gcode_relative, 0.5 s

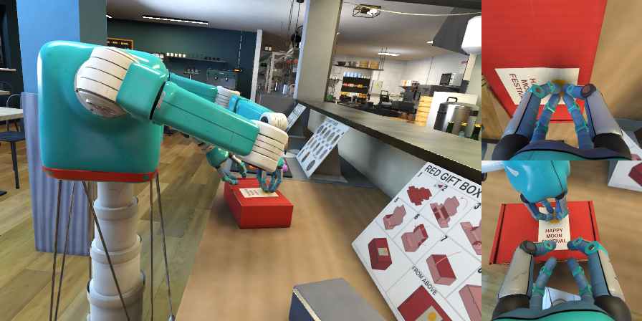R 359 -19 895, 71 -1 -71, -51 -70 -50, 29, tips 0 -21 123, 20 0 123, 0 22 124, -20 0 123. L 470 -1 849, 2 -13 -99, 71 70 -8, 10, tips 0 11 123, 11 0 123, 0 -12 124, -11 0 123. Base. Camera 149 -870 1180, 23 94 -26, 97 -22 10

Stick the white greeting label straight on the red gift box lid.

T1 G91 G1 X17.9 Y-104.8 Z34.2 A7.4 B23.0 C-5.8 S27.7
T2 G91 G1 X0.0 Y0.0 Z0.0 A0.0 B0.0 C0.0 S21.3
T2 M100 (thumb) 0.0 0.9 0.6
T2 M100 (index) 1.0 0.0 -0.3
